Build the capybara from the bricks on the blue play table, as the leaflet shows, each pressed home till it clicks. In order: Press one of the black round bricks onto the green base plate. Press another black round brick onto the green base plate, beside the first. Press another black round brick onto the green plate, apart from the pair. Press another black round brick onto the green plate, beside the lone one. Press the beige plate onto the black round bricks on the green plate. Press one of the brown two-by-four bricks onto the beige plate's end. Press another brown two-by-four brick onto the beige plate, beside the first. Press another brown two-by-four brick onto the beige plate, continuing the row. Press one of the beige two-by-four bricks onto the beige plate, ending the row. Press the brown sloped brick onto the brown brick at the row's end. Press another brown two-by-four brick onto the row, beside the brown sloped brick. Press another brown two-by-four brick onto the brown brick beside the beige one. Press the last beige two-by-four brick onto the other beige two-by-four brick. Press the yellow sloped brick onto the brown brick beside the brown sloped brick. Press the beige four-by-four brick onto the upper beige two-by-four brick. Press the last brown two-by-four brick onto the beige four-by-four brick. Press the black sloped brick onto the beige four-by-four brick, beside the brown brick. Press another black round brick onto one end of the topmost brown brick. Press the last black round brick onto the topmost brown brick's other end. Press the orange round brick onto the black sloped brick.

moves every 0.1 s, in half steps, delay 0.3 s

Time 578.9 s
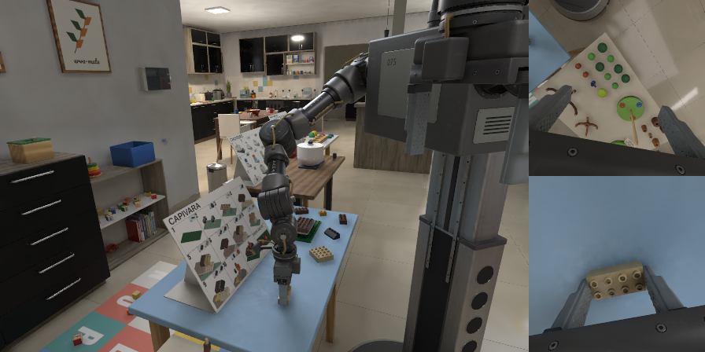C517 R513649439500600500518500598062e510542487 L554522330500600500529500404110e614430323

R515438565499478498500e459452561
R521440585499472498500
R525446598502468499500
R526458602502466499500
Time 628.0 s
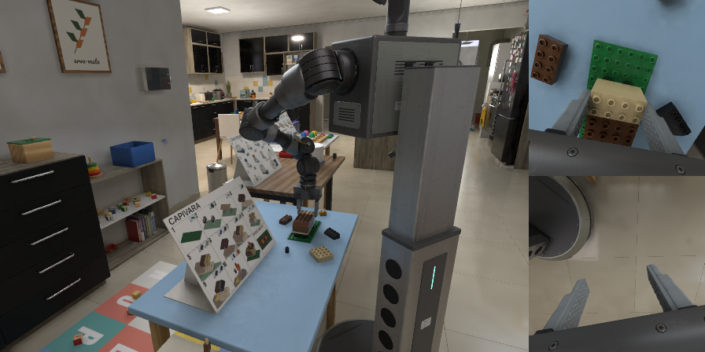C517 R663620587500600500520500598074e712517608 L542638551500600500593500463062e489539543

L500514500
L500504500
hold
L500502500
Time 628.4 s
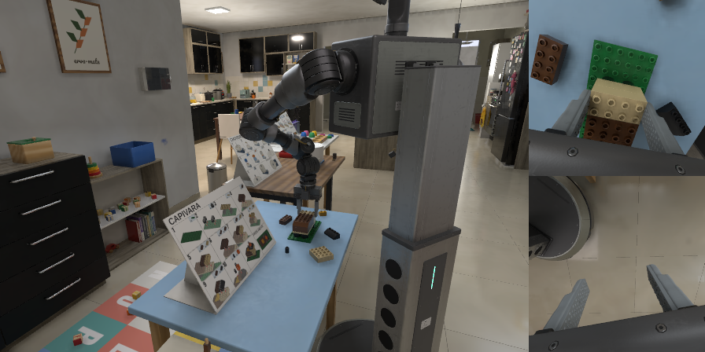C517 R663620587500600500520500598074e712517608 L542638551500600500593500463062e489539543

hold
hold
L500502500500500500512
hold
hold
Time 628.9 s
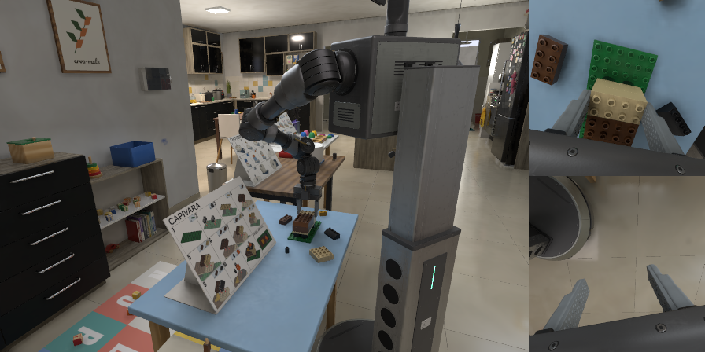C517 R663620587500600500520500598074e712517608 L542638551500600500593500463062e489539543

hold
L500496500
L500474500e498480512
L503454503e497466519
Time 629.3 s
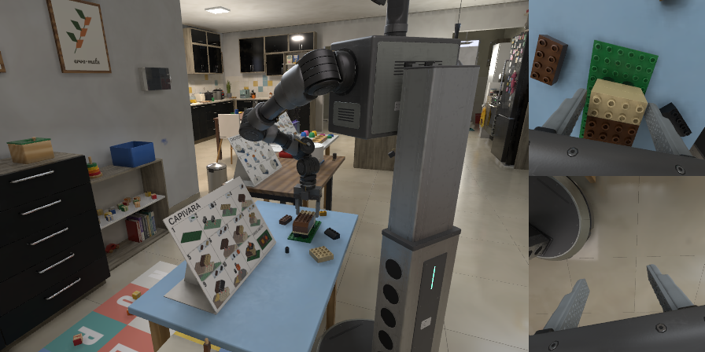C517 R663620587500600500520500598074e712517608 L542639551500600500593500463074e489539543

L513460520500492500500
L525478544500482500500
L540500563498472501500
L551514578500466500477
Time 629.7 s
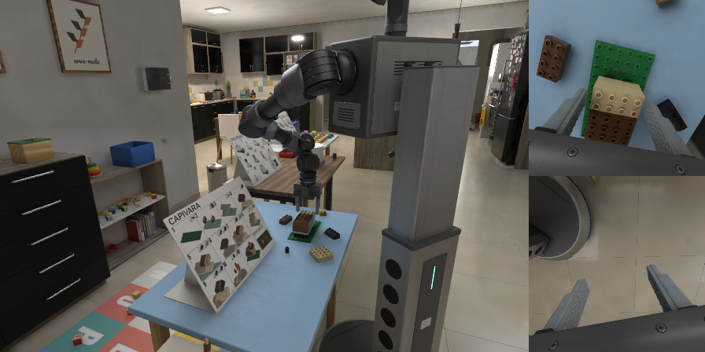C517 R663620587500600500520500598074e712517608 L543632552500600500593500463074e489534546

L557524582500462500500
L556524580500462500500
L553518573500464500500
L547514563502470499500
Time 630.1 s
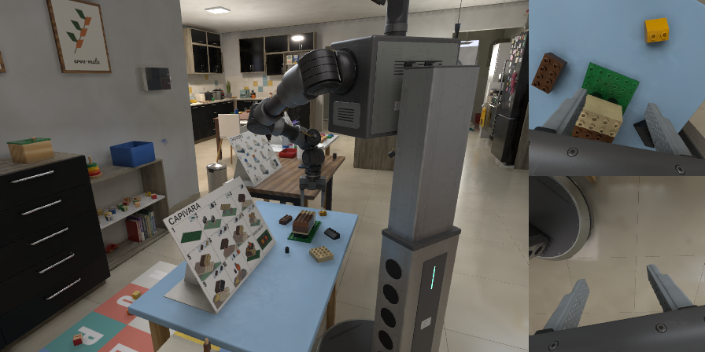C517 R663620587500600500520500598074e712517608 L550633563500600500598500481074e498535551

L531518546503478501500
L518522527500488500500
L507516512500494500500
hold
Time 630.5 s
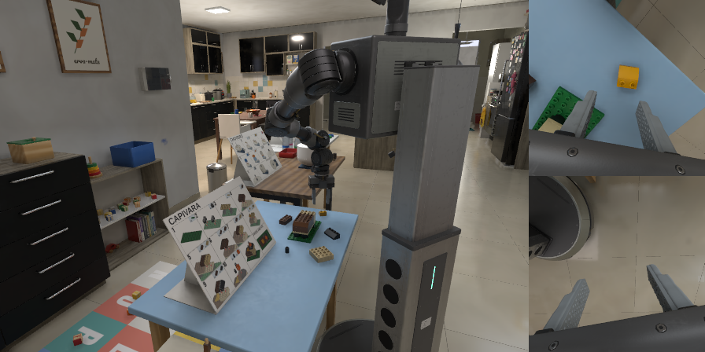C517 R663620587500600500520500598074e712517608 L563637580500600500600500509051e516539556

hold
hold
L499520498502502499500
L499542498
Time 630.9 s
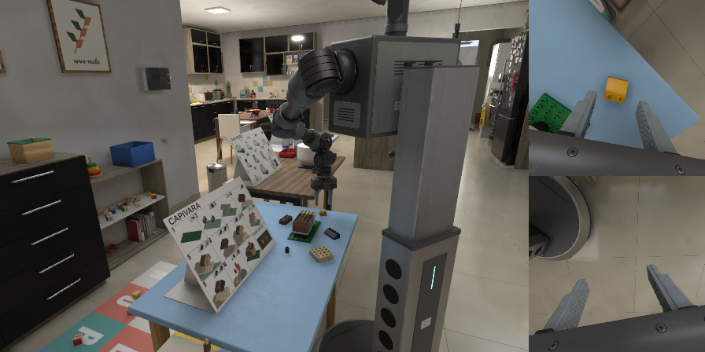C517 R663620587500600500520500598074e712517608 L564640583500600499599500513051e519540556

L497548499
L498540501
L499528498
L499518498500500500460
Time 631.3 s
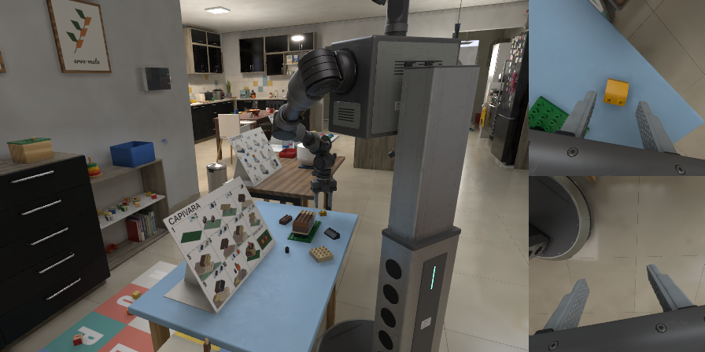C517 R663620587500600500520500598074e712517608 L564646582500600500599500512051e521544555

L500510500500500500460
L500504500500500500460
L500500500503500501468
L500494500
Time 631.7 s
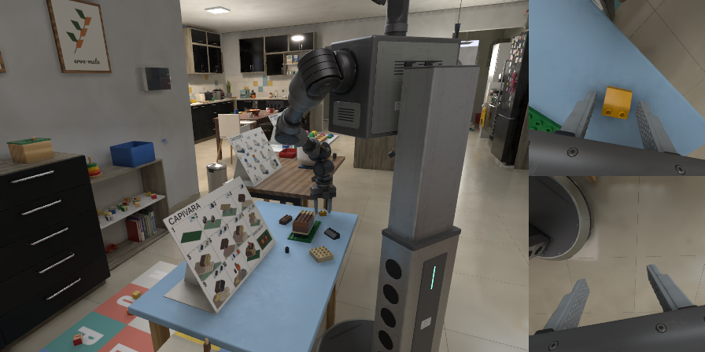C517 R663620587500600500520500598074e712517608 L564651582500600500599500512046e523546554

L499472498500500500500
L497448497500496500500
L493430488500480500500
L484422474499460498500e447470503
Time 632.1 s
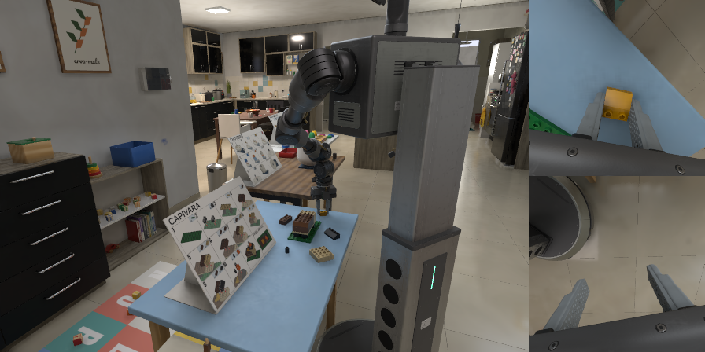C517 R663620587500600500520500598074e712517608 L564650582500600501599500512030e522545554

L478422464497442499500e442472497
L476430460498434501500e451464502
L475442458498432501500e458450509
L475456456498432501500e463446510
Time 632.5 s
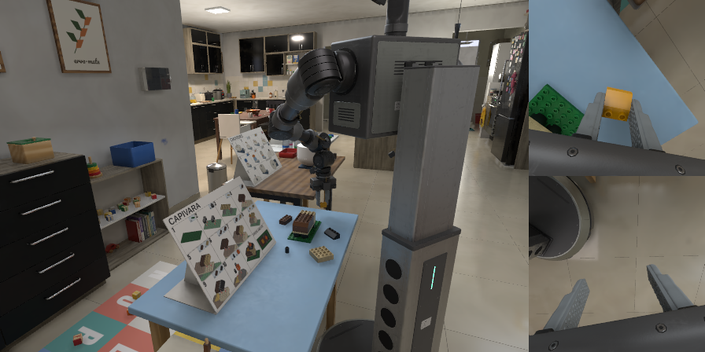C517 R663620587500600500520500598074e712517608 L562635579500600501595499531030e510539554

L475472456498430501500e469458505
L475488456497430499500e471474497
L474502455497430499500
L475510456500432500500
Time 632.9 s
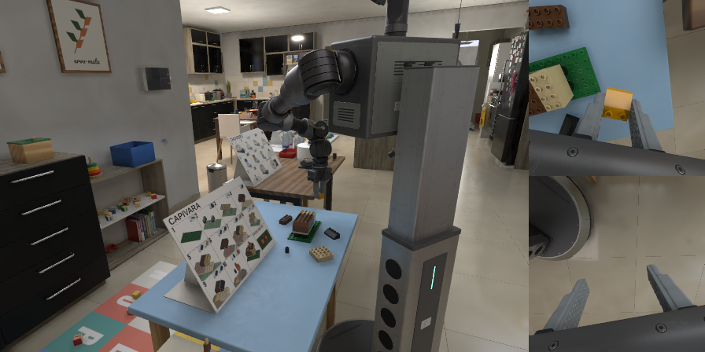C517 R663620587500600500520500598074e712517608 L557624570500600501568499573030e502530556

L475514456500432500500e470524471
L475512458500432500500e475504482
L477508456500432500500e473500483
L475502458500432500500e471506478
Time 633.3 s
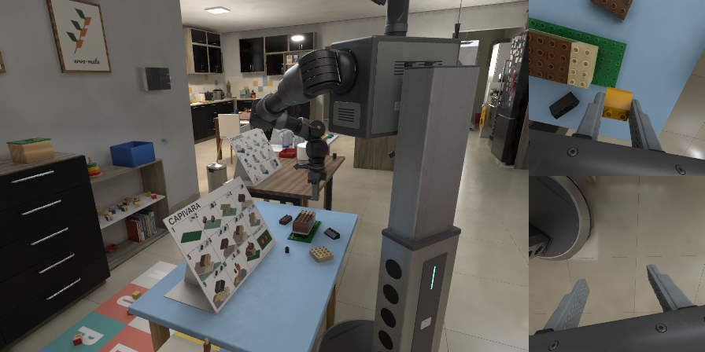C517 R663620587500600500520500598074e712517608 L551624561500600501524500597030e496532551

L475498456497432499500
L475496458498432501500
L475498456500430500500e476494484
L475502458500432500500e474490485
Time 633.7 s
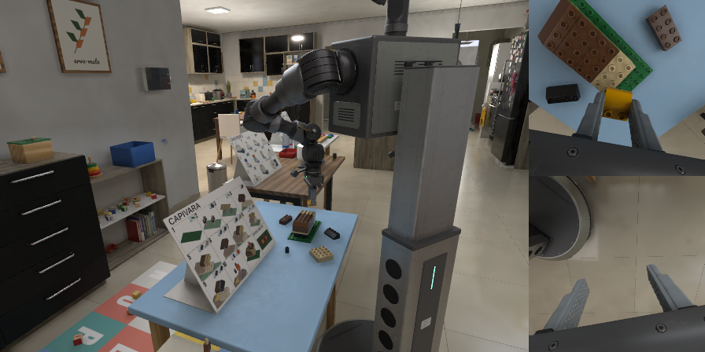C517 R663620587500600500520500598074e712517608 L546626552500600500474500597030e489533547

L475502458500432500500e473500477
L478500459500434500500
L478500464500444500500
L483504470500456500500
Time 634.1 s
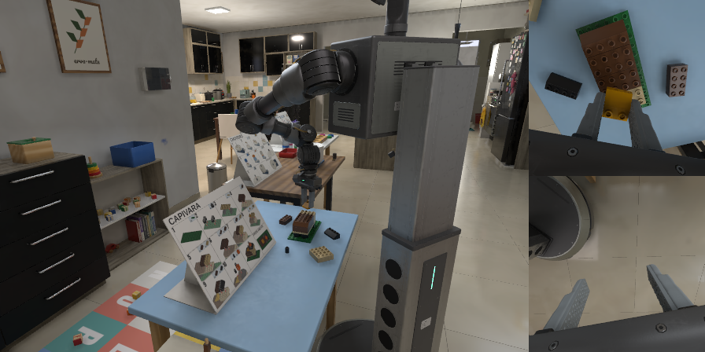C517 R663620587500600500520500598074e712517608 L541625543500600500430500572030e484533542

L490518482500472500500
L496528495500488500500
L500522500
hold
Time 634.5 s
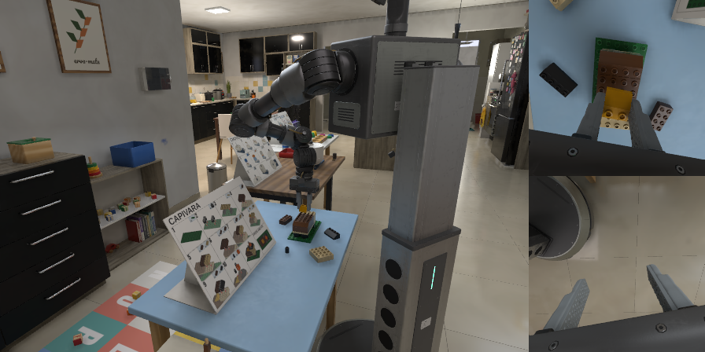C517 R663620587500600500520500598074e712517608 L537626537500600500410500543030e480535538

L500500500500500500500
hold
L500502500
L500508500
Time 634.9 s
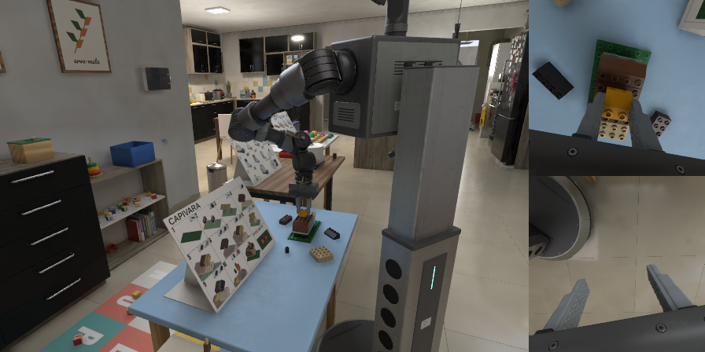C517 R663620587500600500520500598074e712517608 L536630536500600500407500538030e479537535

L500516500
L499516498
L499512498
L500510500
L500512500
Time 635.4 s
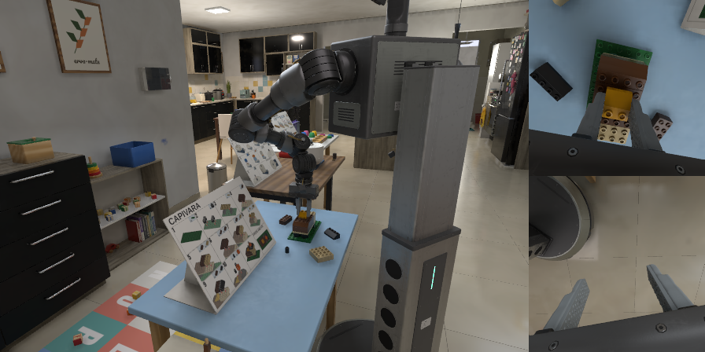C517 R663620587500600500520500598074e712517608 L536632536500600499408500538030e480539534

L500516500
L500520500
hold
hold
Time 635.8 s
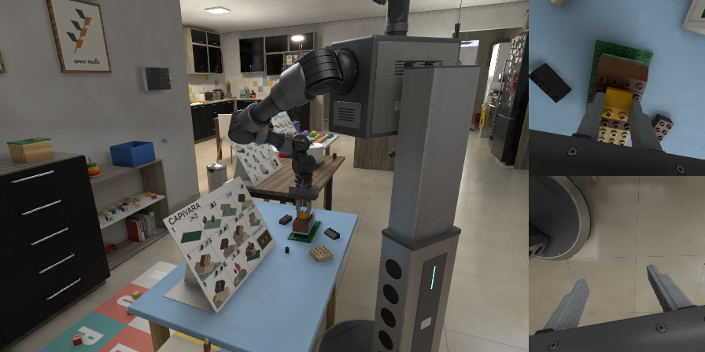C517 R663620587500600500520500598074e712517608 L536633536500600500408500538030e479539533

L500516500
L500512500
L500510500
hold
hold
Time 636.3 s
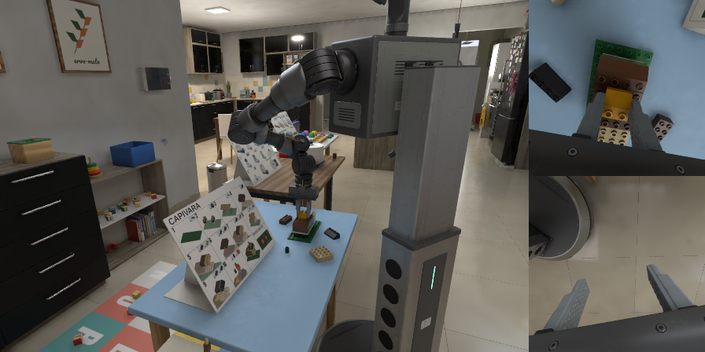C517 R663620587500600500520500598074e712517608 L536633536500600500408500538030e479540533

L500502500500498500500
L500496500
hold
L501498502
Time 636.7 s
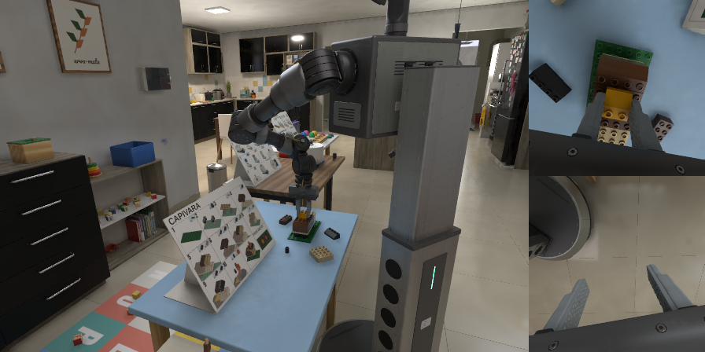C517 R663620587500600500520500598074e712517608 L536633536500600500407500538030e479540533

L500504500
L500508500
L500510500
L500512500
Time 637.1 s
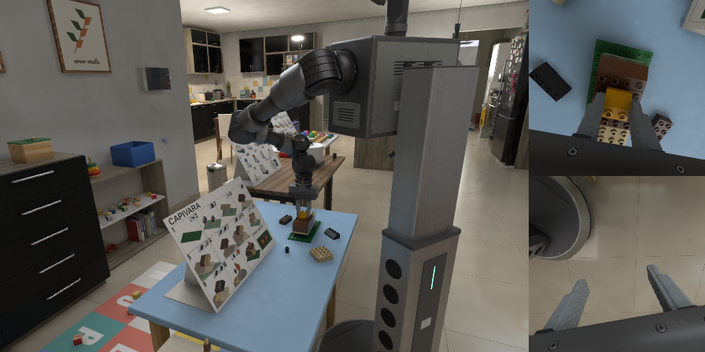C517 R663620587500600500520500598074e712517608 L536632536500600500407500537030e479540534

L500514500
L500514500
L500514500
hold
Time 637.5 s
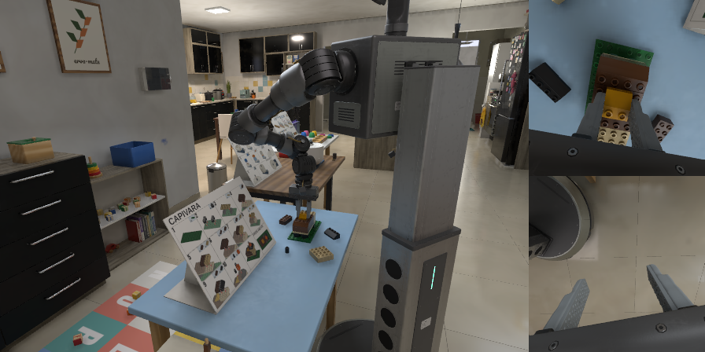C517 R663620587500600500520500598074e712517608 L536634536500600500407500537030e479540533

L500510500
L500506500e502498504
L500504500
hold
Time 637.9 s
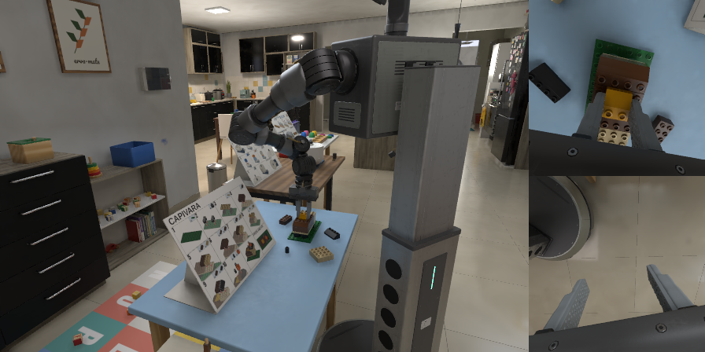C517 R663620587500600500520500598074e712517608 L536634536500600500407500537030e479540533

hold
L500500500
hold
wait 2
L500500500500500500512
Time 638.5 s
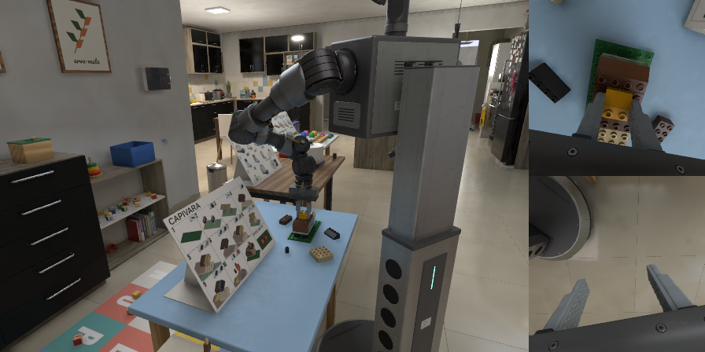C517 R663620587500600500520500598074e712517608 L536634536500600500407500537030e480540534

hold
hold
hold
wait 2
L500492500
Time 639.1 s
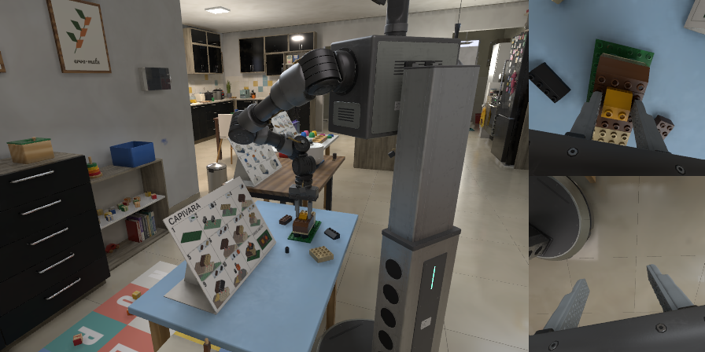C517 R663620587500600500520500598074e712517608 L536634536500600500407500537042e480540534

L500468500
L502454490500504500500
L504464470500512500500
L509480444500522500540
L513492418500530500540
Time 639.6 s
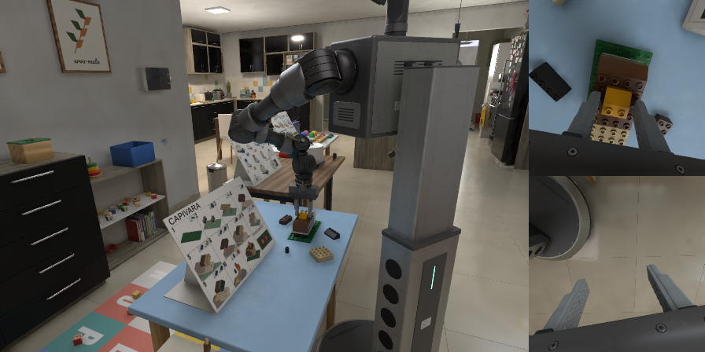C517 R663620587500600500520500598074e712517608 L536629536500600500407500538042e479537536

L515502404500538500537
L520514409500540500500e529542496
L521524423500538500500e536540502
L521534437498538501500
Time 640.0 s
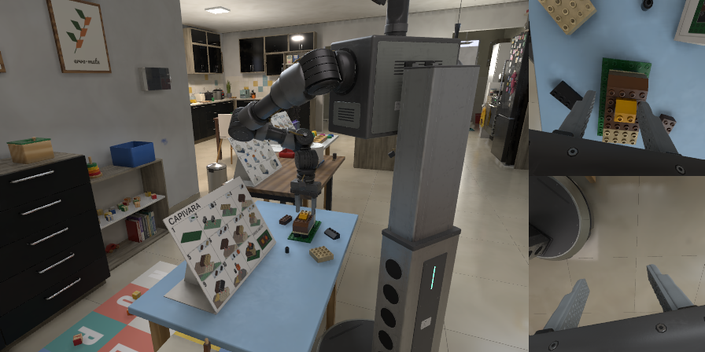C517 R663620587500600500520500598074e712517608 L538625525500600500414500550061e480538535

L522536445498538501500
L521534447500540500500
L521528447500538500500
L521522452500534500500
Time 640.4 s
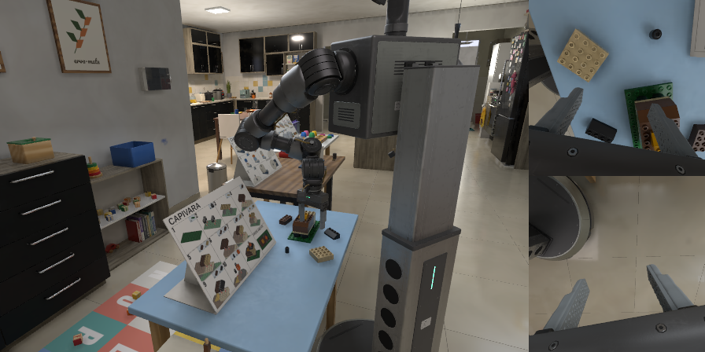C517 R663620587500600500520500598074e712517608 L542631507500600500434500575083e488550532

L519520459500530500500
L514522472500520500500
L507522482500512500500
hold
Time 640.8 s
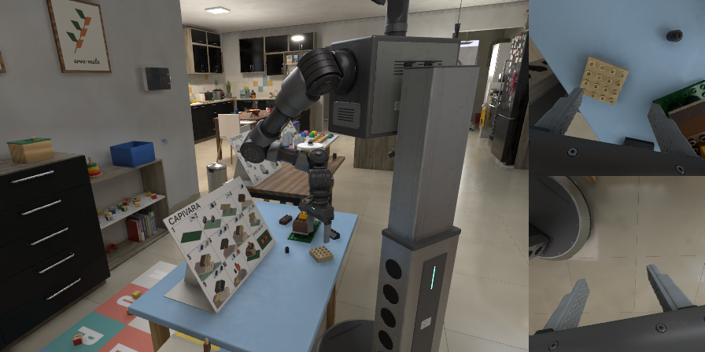C517 R663620587500600500520500598074e712517608 L546636497500600500454500589083e492557529

hold
hold
hold
L502520499e476506465
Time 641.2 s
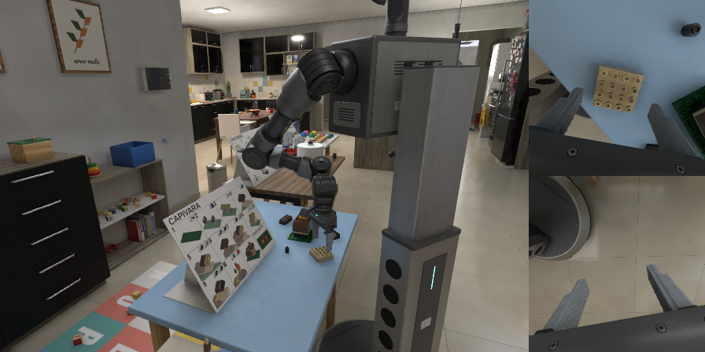C517 R663620587500600500520500598074e712517608 L548640493500600500464500593083e493561524

L499542498e456514428
L497548497e454514419
L497540499e466510432
L501528502e479506452
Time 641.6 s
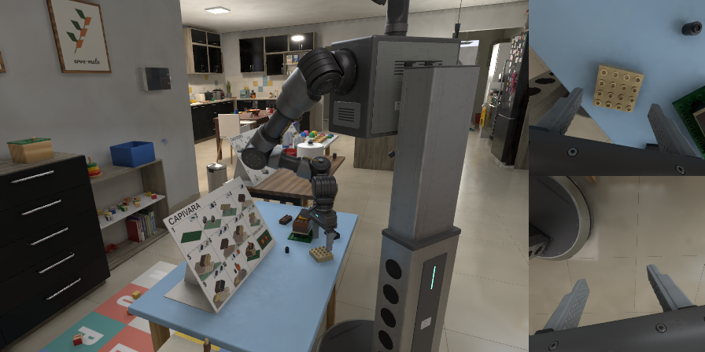C517 R663621587500600500520500598074e712517608 L549643493500600500464500593083e489563517

L502516504e487504469
L501508502
L500502500
hold
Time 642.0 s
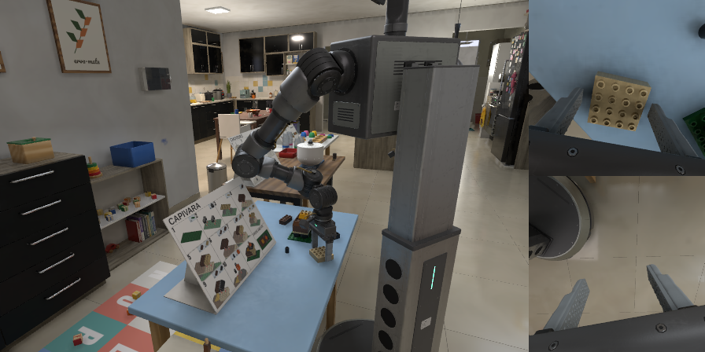C517 R663620587500600500520500598074e712517608 L548651493500600500464500593083e484565507

L500498500500500500460
L500500500500500500460
L500500500500500500460
L500500500500500500460
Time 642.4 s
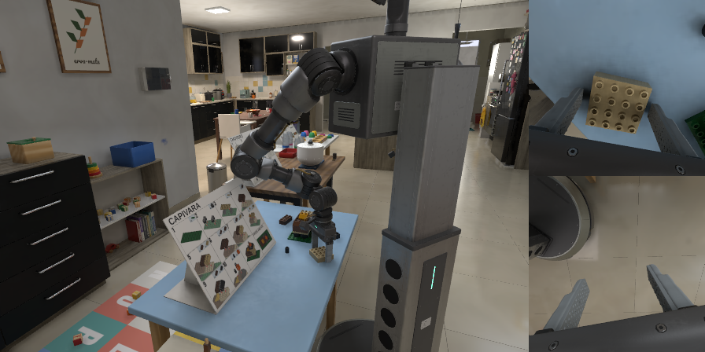C517 R663620587500600500520500598074e712517608 L548651493500600500464500593083e484565506

L500500500500500500460
L500500500500500500490
L500496500500500500490
L501474497500500500490
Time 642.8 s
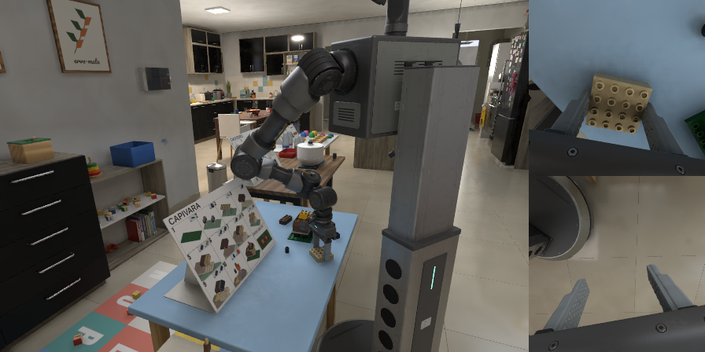C517 R663620587500600500520500598074e712517608 L548651493500600500464500593062e484565506

L503452501500498500500
L502440521500490500500e533498557
L503440542500482500500e550478611
L502450566499474503500e555452642
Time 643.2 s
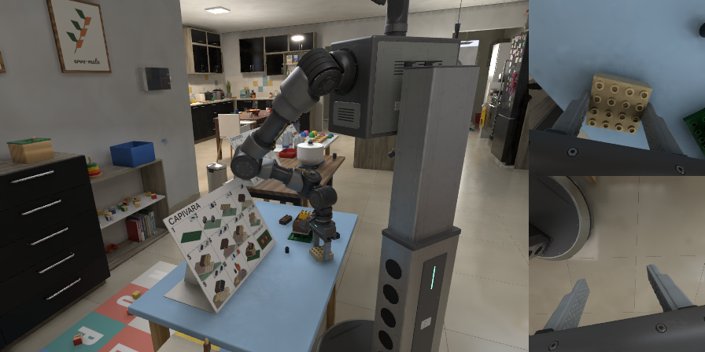C517 R663620587500600500520500598074e712517608 L548647493500600500464500593062e484565507

L507460582499468503500e553430643
L514470579499466503500e548426621
L521476569498466501500e540438587
L521464574500466500500e534428579
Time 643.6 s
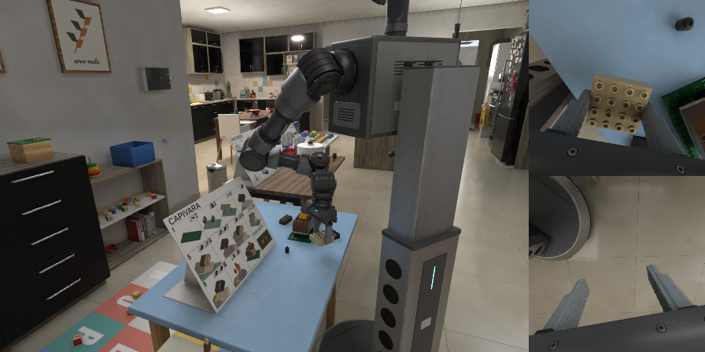C517 R663620587500600500520500598074e712517608 L549636503501600501450500587062e494556532

L511448582500466500500e522412576
L494454592500464500500e485416546
L475470598500464500500e454432513
L460484600499464498500e439450489
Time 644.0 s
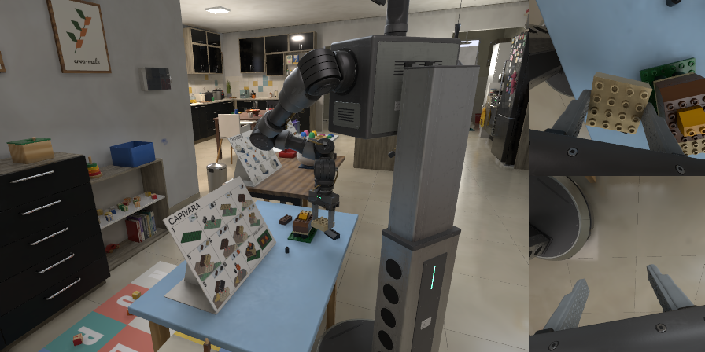C517 R663620587500600500520500598074e712517608 L553629519500600500430500572062e502540550

L453492592499466498500e440470476
L457498577502470499500e456482478
L470504561502476499500
L485516537500486500500
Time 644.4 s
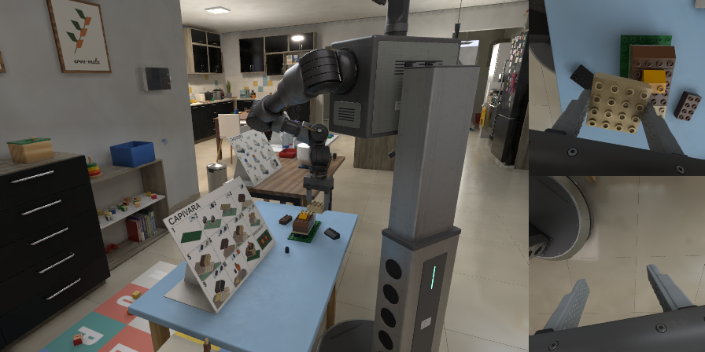C517 R663621587500600500520500598074e712517608 L548623540500600499414500550062e491529550

L494526516
L499520503
L499508498
hold
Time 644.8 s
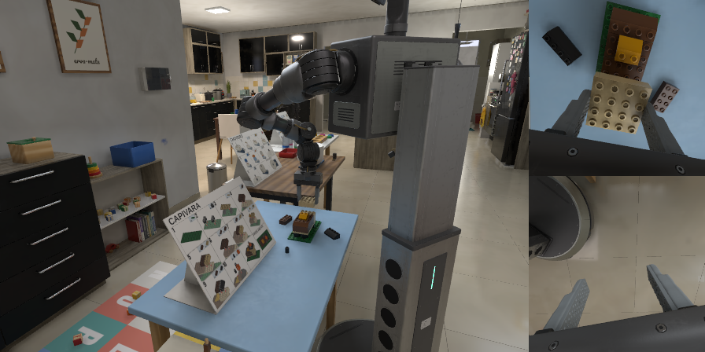C517 R663620587500600500520500598074e712517608 L542625551500600499407501537062e488529547

hold
L500510500
L500522500
L499526498
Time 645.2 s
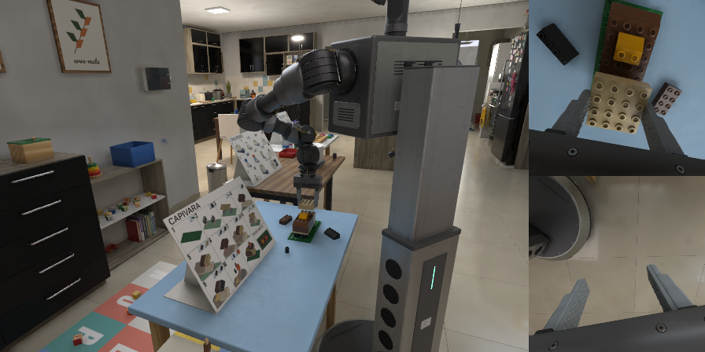C517 R663620587500600500520500598074e712517608 L542627551500600499407501537062e488530547

L499522498502498499500
L500516500
L500510500
L500508500
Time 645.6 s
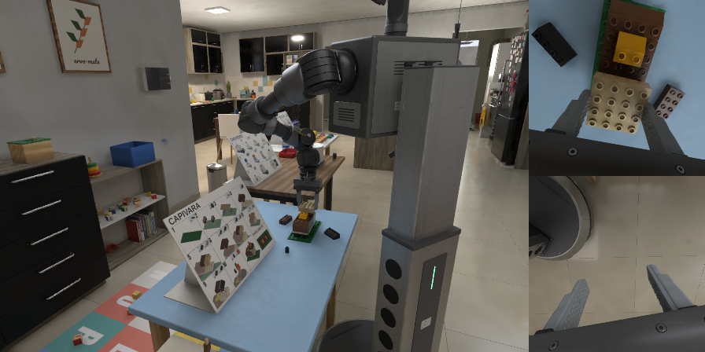C517 R663620587500600500520500598074e712517608 L542631551500600499407501537062e488534545

L500508500
L500506500500500500500
L500504500
hold
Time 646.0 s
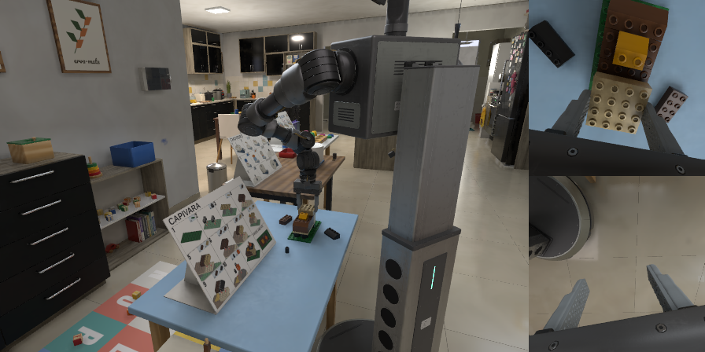C517 R663620587500600500520500598074e712517608 L542633551500600500407500537062e488534545

hold
L500502500
hold
L500500500
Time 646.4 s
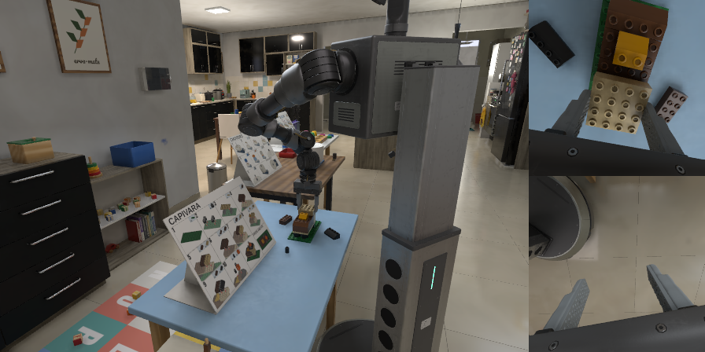C517 R663620587500600500520500598074e712517608 L542633551500600500407500537062e488534545

hold
hold
hold
L500500500500500500511
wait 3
L500498500
L499482498
